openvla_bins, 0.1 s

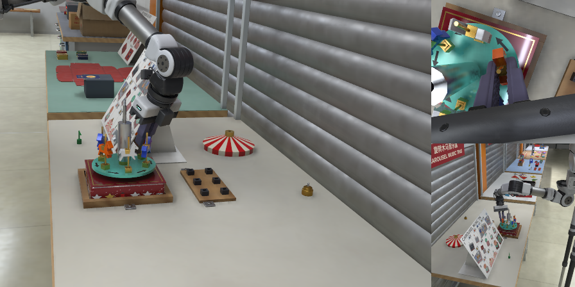R -175 -11 1250, -39 74 55, 66 -19 73, 11. Base. Camera 509, 7 -95 -31

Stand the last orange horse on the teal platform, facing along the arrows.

128 128 128 128 128 128 60 128 128 128
